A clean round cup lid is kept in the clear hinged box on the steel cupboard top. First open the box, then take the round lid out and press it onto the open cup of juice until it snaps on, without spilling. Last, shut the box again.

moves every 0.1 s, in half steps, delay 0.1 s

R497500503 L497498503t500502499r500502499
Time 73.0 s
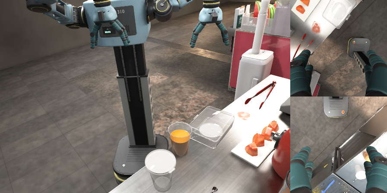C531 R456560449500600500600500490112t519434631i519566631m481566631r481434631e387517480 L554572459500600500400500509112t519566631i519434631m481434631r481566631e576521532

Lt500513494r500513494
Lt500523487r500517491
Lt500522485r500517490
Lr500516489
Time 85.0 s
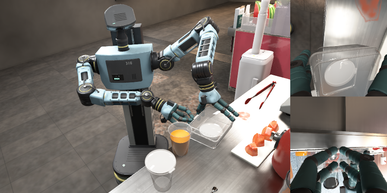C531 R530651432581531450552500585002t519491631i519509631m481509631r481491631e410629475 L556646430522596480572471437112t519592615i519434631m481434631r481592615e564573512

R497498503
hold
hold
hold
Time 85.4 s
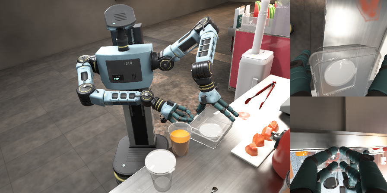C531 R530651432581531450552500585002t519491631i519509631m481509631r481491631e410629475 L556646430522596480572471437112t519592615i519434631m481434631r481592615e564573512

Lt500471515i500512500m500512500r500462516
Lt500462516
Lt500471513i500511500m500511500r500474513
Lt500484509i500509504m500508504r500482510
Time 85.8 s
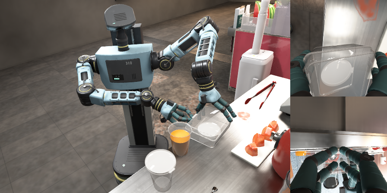C531 R530651433581531450552500585002t519491631i519509631m481509631r481491631e410629475 L556645430523595479571469437112t519577624i519434629m481434629r481577624e563572512

Lt500484508i500519507m500519507r500480510
Li500522507m500522507
Lr500478509
Lt500482508i500522506m500522506
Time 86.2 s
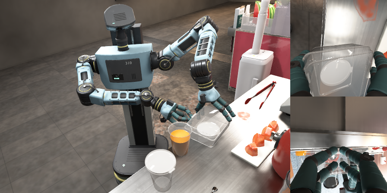C531 R529651433581531450552500585002t519491631i519509631m481509631r481491631e410629475 L555645430523595478571468437112t519577625i519434630m481435630r481577625e563572512

Li500524506m500524506r500477509
Li500525506m500525506
hold
hold
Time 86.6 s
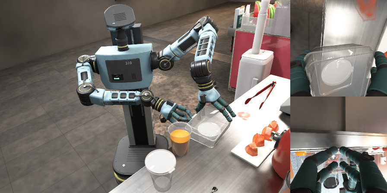C531 R530651433581531450552500585002t519491631i519509631m481509631r481491631e410629475 L555645430523595478571468437112t519578625i519436631m481437631r481578625e563572512

R507496498500506500500
R513492494500514500500
R515486494500514500500
R510480495
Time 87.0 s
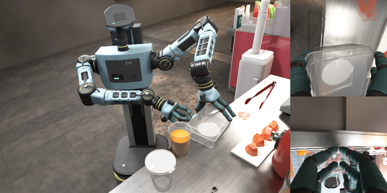C531 R531650432579531447555500583002t519491631i519509631m481509631r481491631e411629475 L555644430523595478571468437112t518578625i519437631m481437631r481578625e563572512

R507476498
R503472499 L502512501
R503472499 L501514503
R503470499 L501516503505500504500
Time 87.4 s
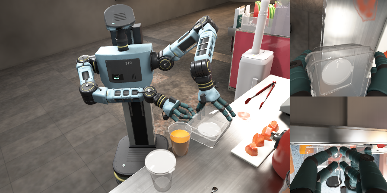C531 R532647432577531445558500582002t519491631i519509631m481509631r481491631e414628475 L555644430523595478571468437112t518578625i519437631m481438632r481579625e563572512

R503468499 Lt500475509i500519504m500518504r500468511
R501466498
R501470498
hold
